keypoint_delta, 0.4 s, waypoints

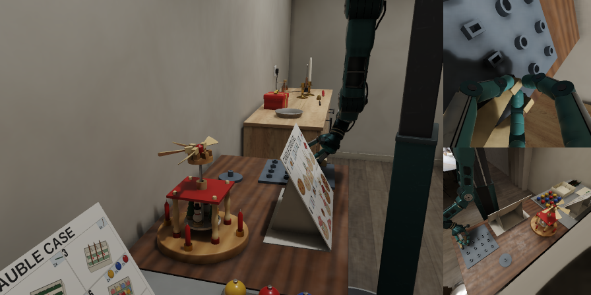R 371 563 1643, -68 69 23, -12 -42 90, 13, tips 0 -14 152, 14 8 152, -12 7 153. Base. Camera 612, 0 29 96, 100 1 0

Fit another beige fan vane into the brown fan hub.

R500488500498495512501506488t500504498i499500500m507496497 B500500500
